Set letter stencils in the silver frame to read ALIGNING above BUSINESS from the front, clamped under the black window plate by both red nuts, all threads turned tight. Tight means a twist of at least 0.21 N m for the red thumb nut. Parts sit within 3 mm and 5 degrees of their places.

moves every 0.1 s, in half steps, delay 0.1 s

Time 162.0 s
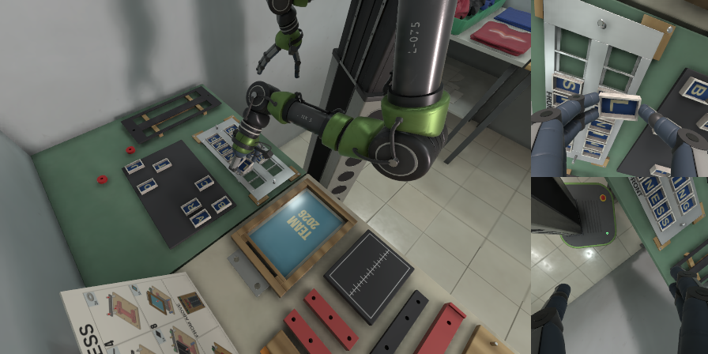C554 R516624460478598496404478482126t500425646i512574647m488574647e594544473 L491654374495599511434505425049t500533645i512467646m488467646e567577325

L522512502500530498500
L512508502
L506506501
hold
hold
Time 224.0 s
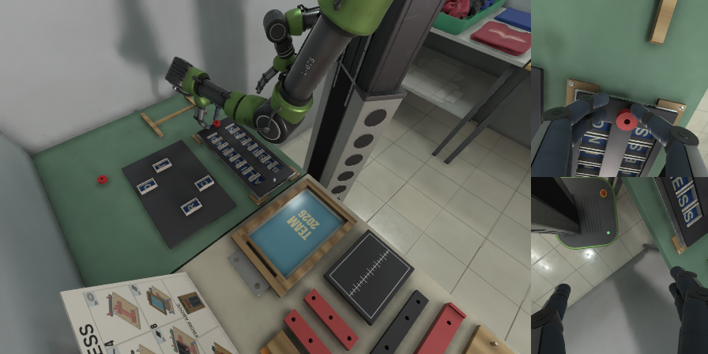C554 R516645461479598496404478482126t500425646i512574647m488574647e594564472 L453660431500600500566500575030t500525646i512478646m488478646e513601368

L569502525t500489497m500499500
L505500572t500493498
L447500567t500498500
L414500522t500500501
L435500467t500501501i500510499
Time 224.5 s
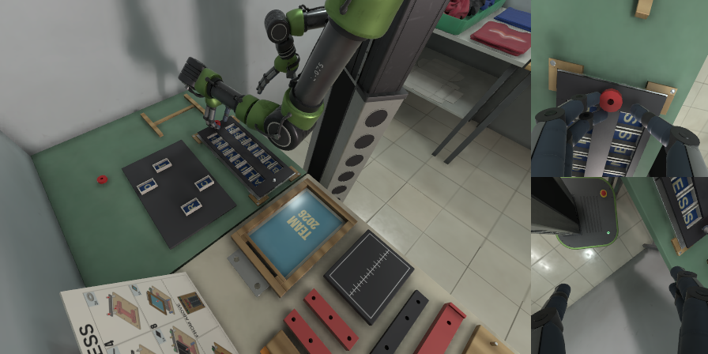C554 R517644460478598496404478482126t500425646i512574647m488574647e594564472 L461661433500600499566501575033t500522645i512470648m488475647e517602368

L496500426i500504499m500505499
L556500431t500501500i500501500m500502500
L590500478i500499500
L571502525t500489497
L505498572t500493498
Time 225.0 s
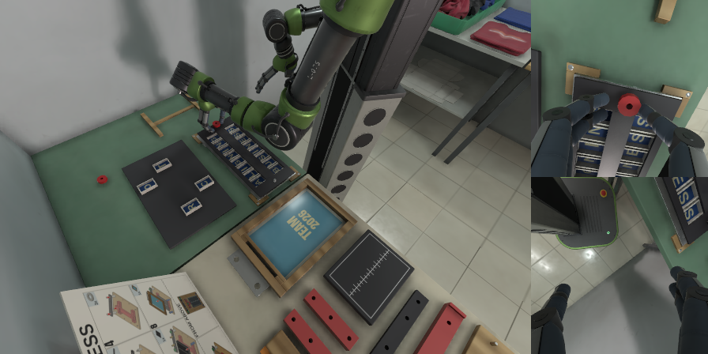C554 R516645461479598496404478482126t500425646i512574647m488574647e594564472 L461661427500600500566500575032t500527646i512478646m488477646e521604364

L445500567t500498500
L414500522i500506499m500499500
L435500467t500501501i500510499m500502500
L498502426i500503500m500505499
L556500431m500502500
